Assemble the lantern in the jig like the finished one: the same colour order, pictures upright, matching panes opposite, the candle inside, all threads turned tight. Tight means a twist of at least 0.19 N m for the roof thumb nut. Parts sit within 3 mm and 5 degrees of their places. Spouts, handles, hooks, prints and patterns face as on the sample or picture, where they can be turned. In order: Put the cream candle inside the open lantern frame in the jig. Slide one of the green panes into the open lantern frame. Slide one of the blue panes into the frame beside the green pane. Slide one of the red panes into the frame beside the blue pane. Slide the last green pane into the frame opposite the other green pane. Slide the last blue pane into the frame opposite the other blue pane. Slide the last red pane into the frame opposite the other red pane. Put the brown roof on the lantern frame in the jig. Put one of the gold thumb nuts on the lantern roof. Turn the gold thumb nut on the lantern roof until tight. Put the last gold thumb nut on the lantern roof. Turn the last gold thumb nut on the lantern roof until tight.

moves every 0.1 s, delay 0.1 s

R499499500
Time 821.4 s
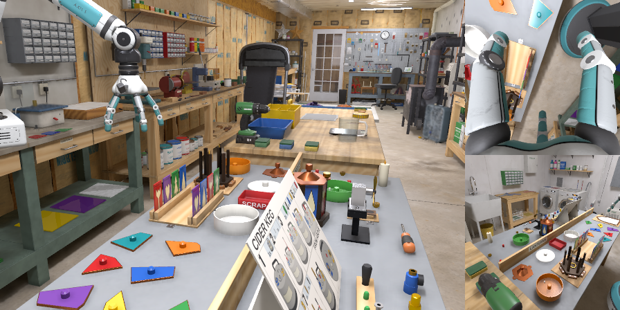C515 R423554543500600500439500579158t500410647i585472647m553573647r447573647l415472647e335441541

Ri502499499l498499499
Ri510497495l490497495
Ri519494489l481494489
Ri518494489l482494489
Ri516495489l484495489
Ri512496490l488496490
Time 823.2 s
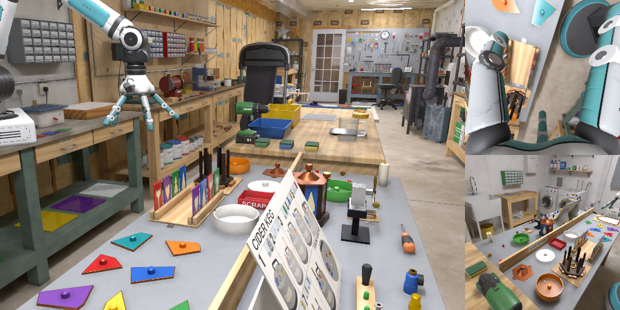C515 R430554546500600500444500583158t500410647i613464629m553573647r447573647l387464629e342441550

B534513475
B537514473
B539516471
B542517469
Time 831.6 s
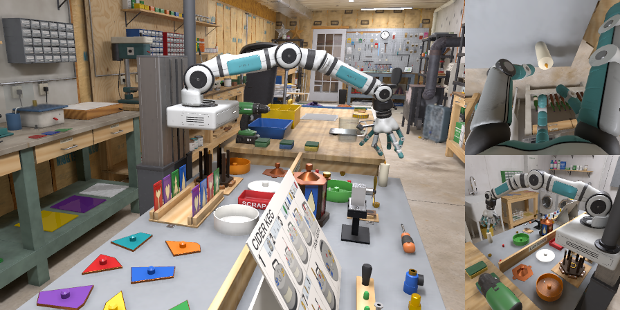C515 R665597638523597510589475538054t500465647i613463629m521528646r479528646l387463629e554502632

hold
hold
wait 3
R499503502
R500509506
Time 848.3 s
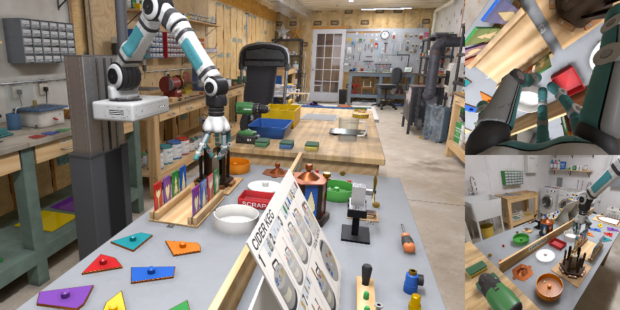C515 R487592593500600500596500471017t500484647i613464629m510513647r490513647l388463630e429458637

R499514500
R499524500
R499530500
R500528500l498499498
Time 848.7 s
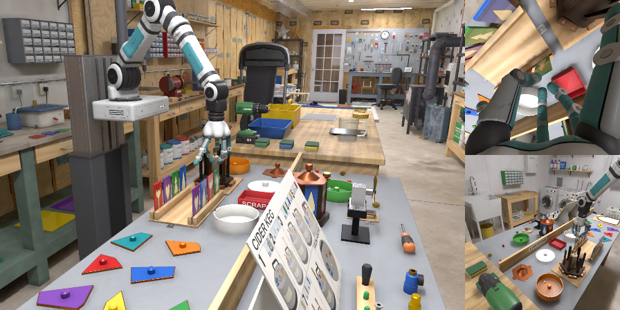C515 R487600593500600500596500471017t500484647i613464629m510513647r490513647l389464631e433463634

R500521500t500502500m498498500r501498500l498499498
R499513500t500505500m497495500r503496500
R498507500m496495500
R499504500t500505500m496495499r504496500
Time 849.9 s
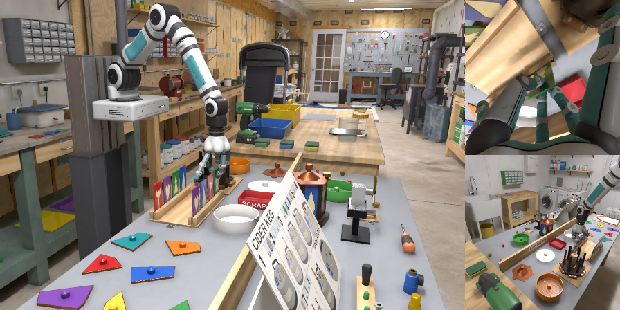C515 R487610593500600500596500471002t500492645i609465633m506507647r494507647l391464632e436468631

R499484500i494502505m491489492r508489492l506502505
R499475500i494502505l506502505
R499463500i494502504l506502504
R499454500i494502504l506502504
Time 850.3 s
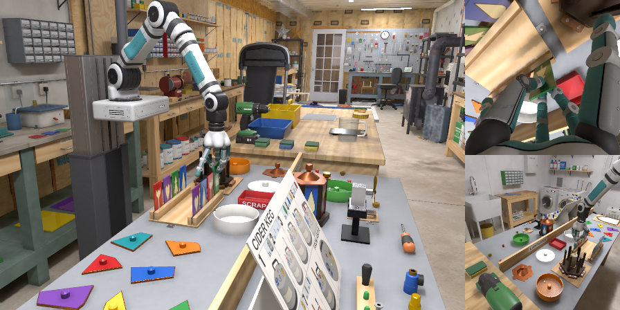C515 R487604593500600500596500471002t500493645i603467637m506508647r494507647l397466637e434464633

R499449500i494502504l506502504
R499450501500501500500i494502504l507502504
R499454505500504500500
R498459511500507500500
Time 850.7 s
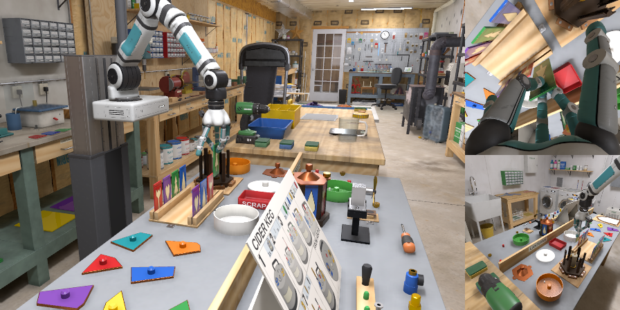C515 R487581593500600500595500469002t500493645i595469643m506508647r494507647l405469642e423452642

R497465519500512500500i499500500l504501502
R496471525500516500500
R496480528501516500500
R496488529501516500500i498501501r509489492l502501501
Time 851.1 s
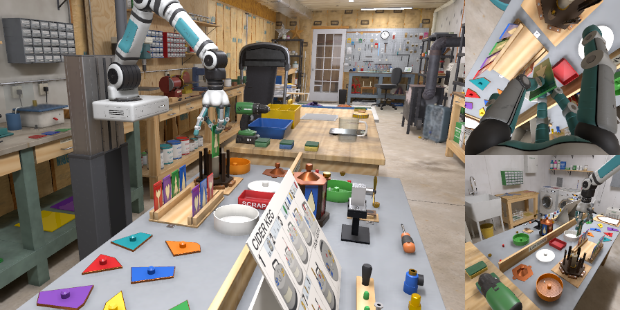C515 R486568601500600499589499454002t500493645i593470644m506508647r494507647l409470644e417447649

R496494532500516500500
R495497535500516500500
R494498537501517500500
R494499538501517500500
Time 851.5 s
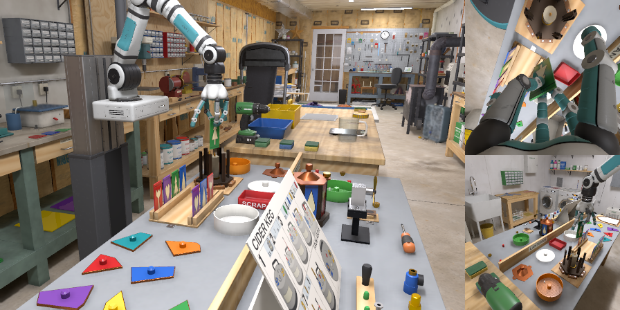C515 R485565615500600499575499434002t500493645i592470644m506508647r494508647l410471645e412443656

R495500539500517500500
R495500539500517500500
R494500539501517500500
R493499538501517500500
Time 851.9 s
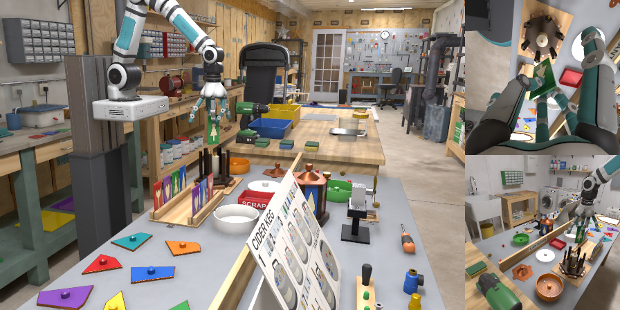C515 R483565632500600499555499417002t500493645i592471644m506508647r494508647l410471645e407440663

R494499538501517500500
R495500537501517500500
R495503530500514500500
R496505521500510500500
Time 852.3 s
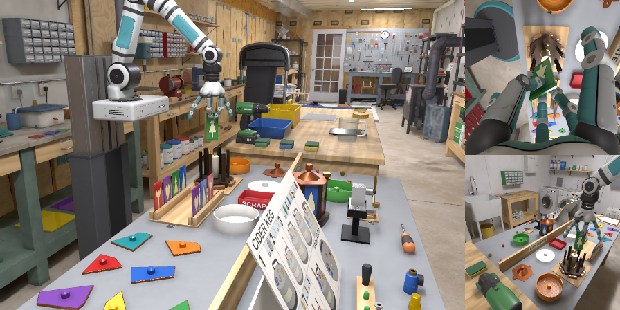C515 R480565649500600499532499405002t500493645i592471644m506508647r494508647l410471645e403439668

R498506511501505500500
R498505504
R498503500
hold
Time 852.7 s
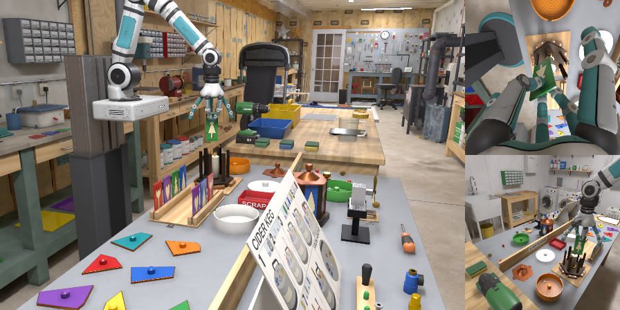C515 R479568655499600499523500403002t500493645i592471644m506508647r494508647l410471645e404439669

hold
hold
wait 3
R500504499499501499500
R500508499498501499500
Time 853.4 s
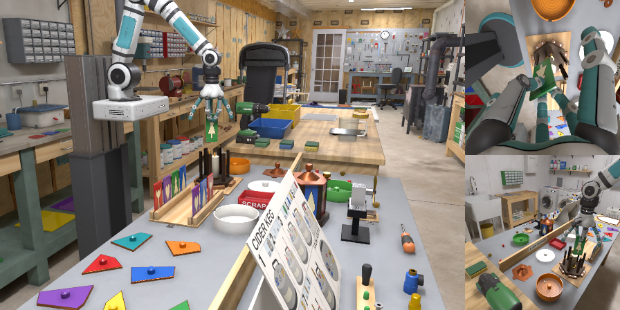C515 R480568655500600500523500403002t500493645i592471644m506508647r494508647l410471645e404439669

R499510500498500499500
R500510499
R499510499499500499500
R499509499
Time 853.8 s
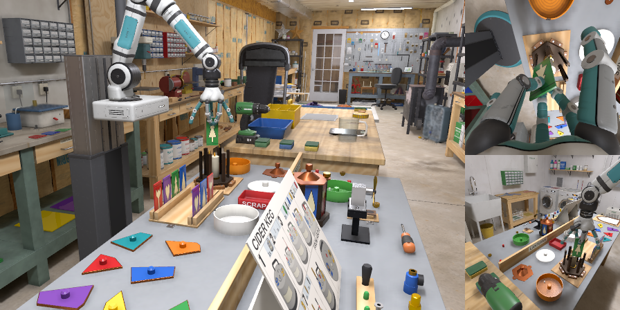C515 R480573655501600497522497403002t500493645i592471644m506508647r494508647l410471645e407439669

R498507499
R499505499
R498503499
hold
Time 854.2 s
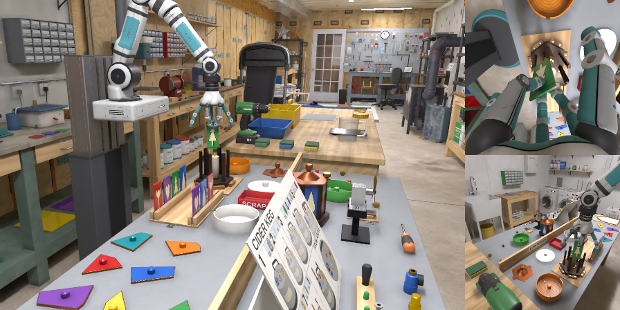C515 R480576655501600497522496403002t500493645i592471644m506508647r494508647l410471645e410440668

Ri498500500m490489491r509490492
hold
R499500500
R499505500
R499513499
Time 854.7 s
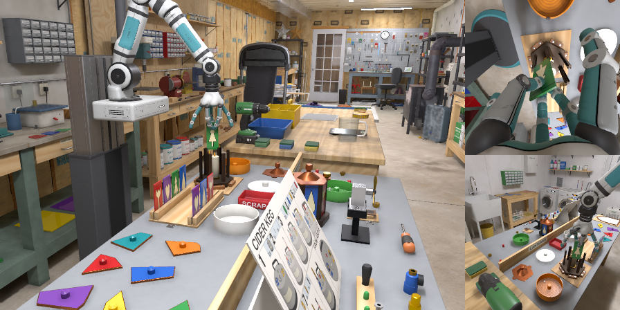C515 R480577655501600497522496403002t500493645i589471645m506508647r494508647l410471645e410440668

R499525499
R499536499
R499541500
R499540500
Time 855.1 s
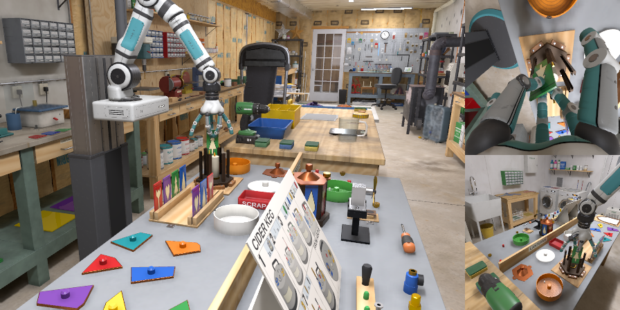C515 R480588655501600497522496403002t500493645i590471644m506508647r494508647l410471645e418444667

R498532499
R498523499
R499514499
R499508500t500509495m492492494r507492494
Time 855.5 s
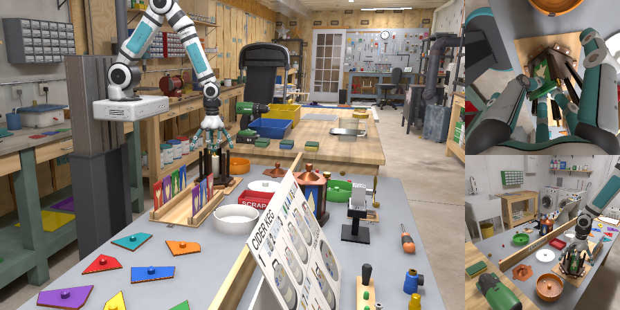C515 R480603655501600497522497403002t500493645i590471644m506508647r494508647l410471645e432451665

R499504500t500503498m497497498r503497498
Rt500499500m500501500r500501500
R499499499
Rt500499500m501500500r500500499
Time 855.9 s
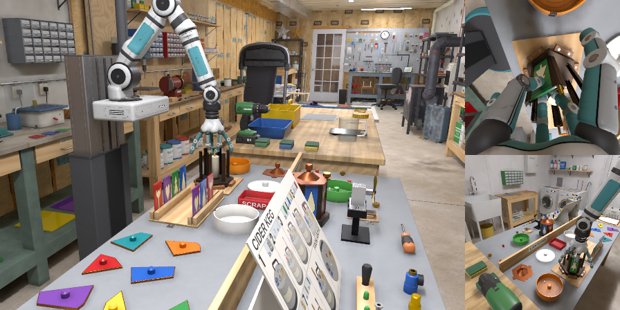C515 R480605655501600497522496403005t500491646i590471644m507509648r493509648l410471645e433452665

Rm500500499r500500499
Rt500497499i502500499m502502499r498502499l499500499
Rt500493500i509497496m503505499r497505500l491497495
Rt500492500i513496493r497504499l487496492
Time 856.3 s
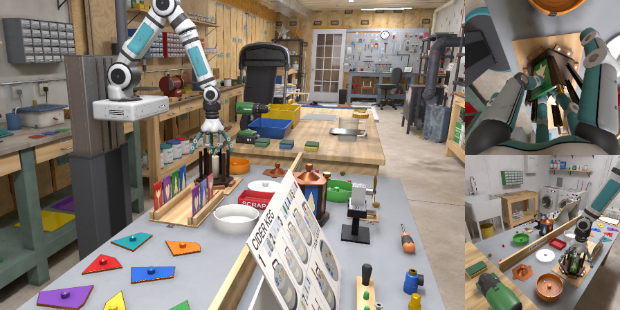C515 R480605655501600497522496403008t500490645i590471644m508510647r492510647l410471645e433452665

Rt500495501i516495490m502503500r498503500l487496492
Ri512496491r500501500l487496491
R499494499i511497492l490497492
R499487499500499500500i507498494l491497493
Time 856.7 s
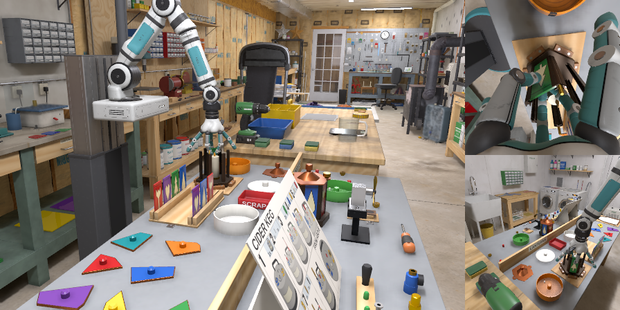C515 R480605655501600497522496403018t500483646i606465634m510513647r490514647l394466635e433452665

R498477499500495500500
R497470499501491500500i502499498
R496469495501489501500
R494472490500488501500
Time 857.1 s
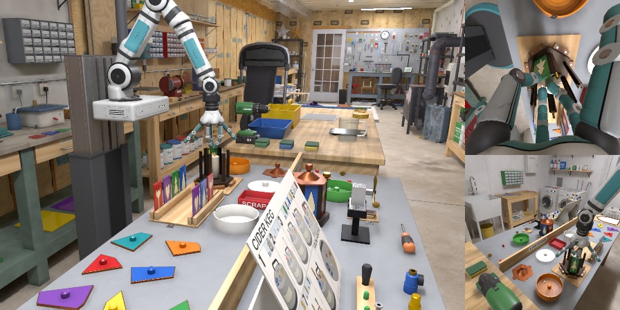C515 R480594655502600497531497405017t500483646i612464630m510513647r490514647l387464629e425447665

R491481483500487501500
R487491477500485501500
R484498469501484501500
R481500465501484501500
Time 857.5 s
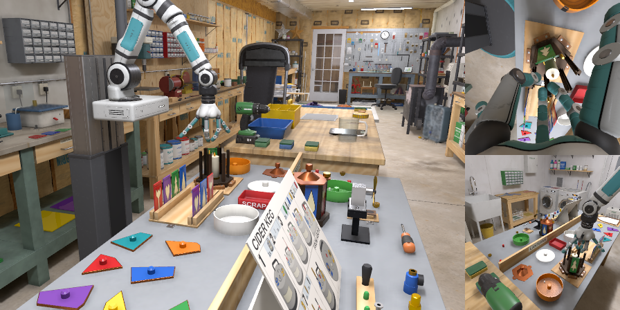C515 R475588644501600498554498416017t500483646i612464629m510513647r490513647l387464630e416443663

R481501465500485500500
R482502468500485500500
R483502469500484501500
R483503468500483501500
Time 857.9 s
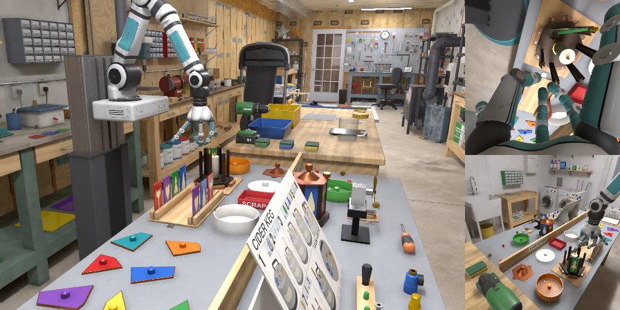C515 R468589632501600500570499428017t500483646i612464629m510513647r490513647l387464630e414443658

R482503466500483500500
R481503465500483500500
R481504465499483501500
R481504466499483501500
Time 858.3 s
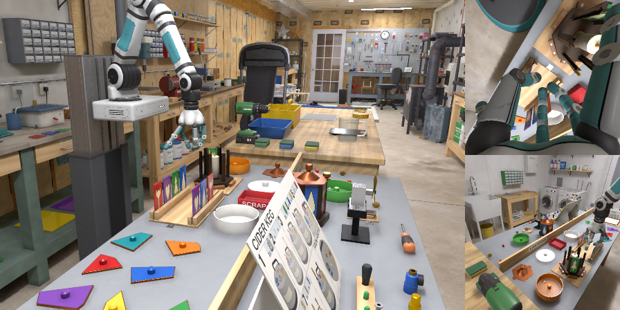C515 R461590617500600500586500449017t500483646i612464629m510513647r490513647l387464630e413444651

R483503470500485500500
R486502475500488500500
R490501484500492500500
R495500491500495500500
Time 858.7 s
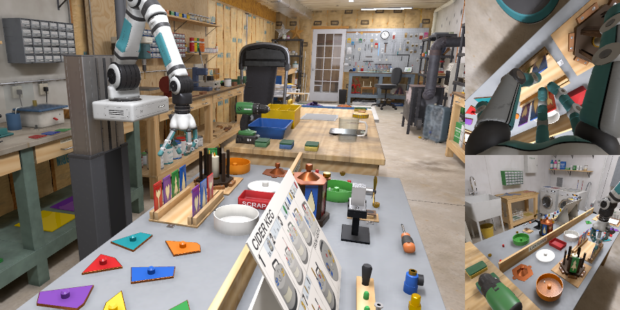C515 R454592604500600501595500468017t500483646i612464629m510513647r490513647l387464630e412446645

hold
hold
hold
hold
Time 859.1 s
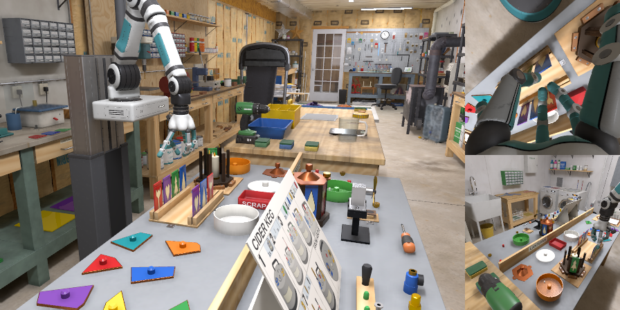C515 R454592603500600501596500470017t500483646i612464629m510513647r490514647l387464630e412446644

hold
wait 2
R499506500
R499514500
R499524500499500500500
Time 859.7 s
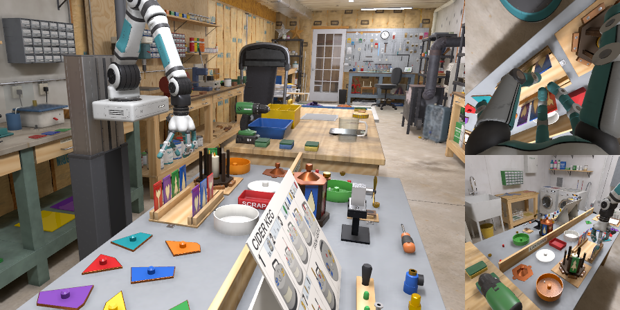C515 R454594603500600501596500470017t500483646i612464629m510513647r490514647l387464630e412447643

R499531500
R499528501
R499521501t500501501m498498500r501498500
R498513500t500504501m497496500r503495500
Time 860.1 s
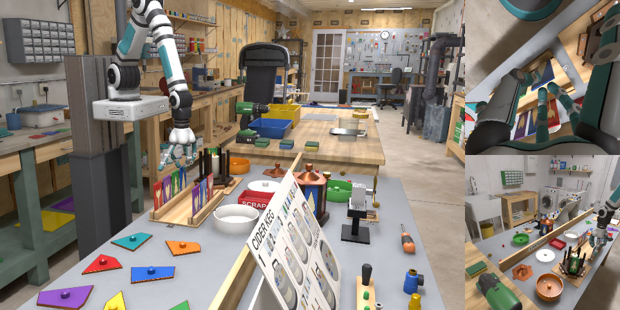C515 R454607603500600500596500470017t500483646i612464629m510513647r491513647l387464630e420454635

R499507500t500505500m497495500
R499504500t500506499m496495499r504495499
R499504500t500506499m496495499r504495499
Rt500505500m496495500r504495501
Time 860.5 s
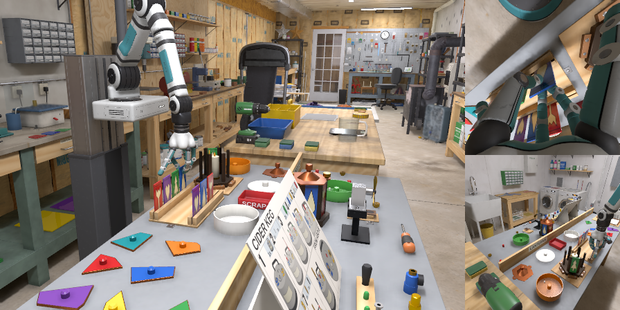C515 R453610603500600500596500470005t500490646i612464629m507508647r493508647l387464630e422456634

Rt500501500m495495502r505494502
Rt500502498m497497497r503497497
Rt500507495i496501503m494494493r506493492l502501502
Rt500513492i494502505m492491489r508490488l505502505
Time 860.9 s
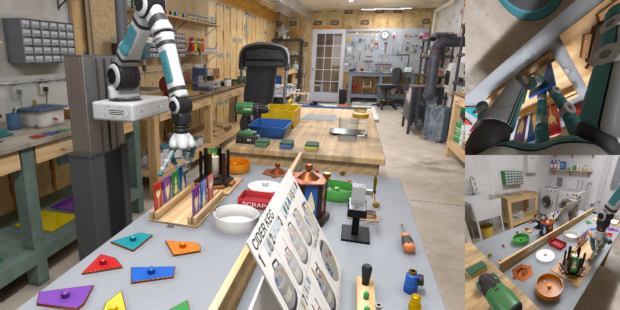C515 R453610603500600500596500470003t500490647i612464629m507507649r494506650l388464630e422456634

Rt500513492i494502505m492491491l507502506
R499497501i494502505m491490492r509490491l507502506
R499495500i494502505r509489492l506502505
R499488500t500511494i494502504l506502505
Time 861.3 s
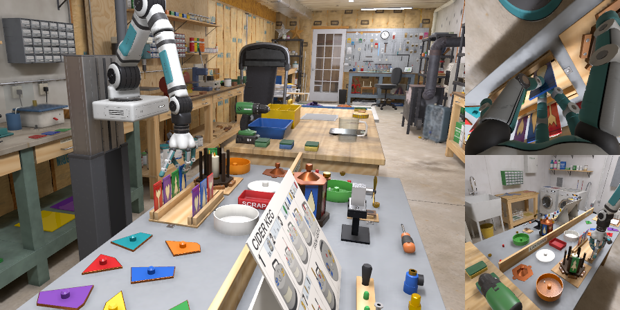C515 R453610603500600500596500470002t500492645i605466635m506507647r494507647l394466635e422456634

R499477500i494502504
R499465501i494502504
R499454501i493502504l502501501
R500447500i493502504m491489492
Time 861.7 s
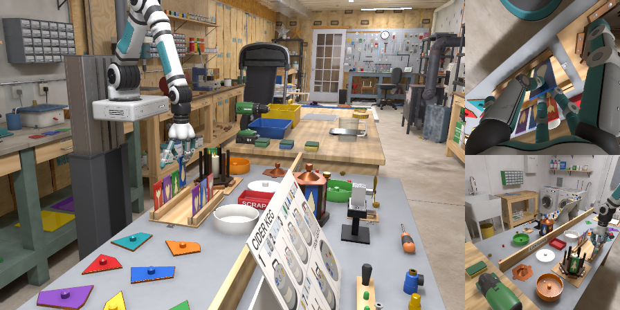C515 R453598603500600500596500470002t500492646i598468640m506507647r494507647l399467639e416450639

R500446500i493502504l501500501
R502448506i494502503l504501502
R506451516
R510459528
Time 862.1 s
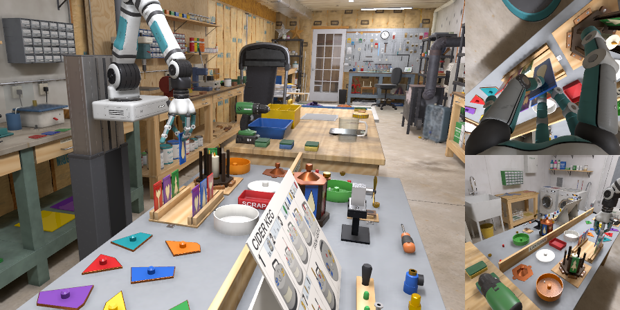C515 R454575605500600499596500470002t500492646i591470644m506507647r494507647l402468641e403441652

R514472539l504501502
R517484546r509489492l504501502
R519494549
R519499549501499500500l503501502
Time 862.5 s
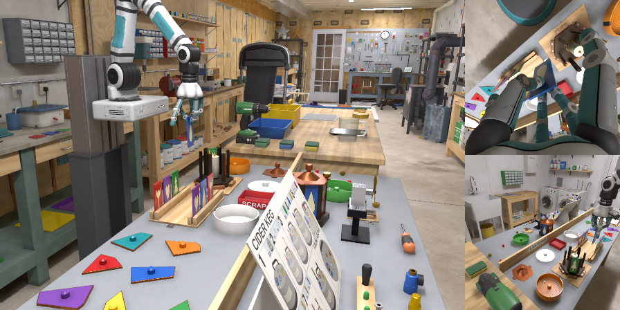C515 R461564623500600499595500470002t500492646i589471645m506507647r494507647l407470643e395437664

R518501548
R516503542
R512505532
R507507520m490489491l499500499
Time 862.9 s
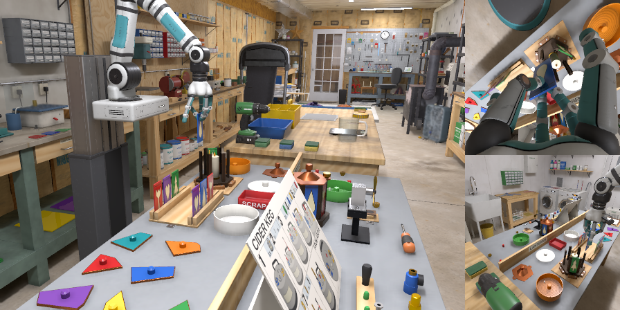C515 R469565642499600499596500471002t500492646i589471645m506507647r494507648l409470645e395437668

R503507508
R501505501
R499502499r509490492l501500500
Rl503501501
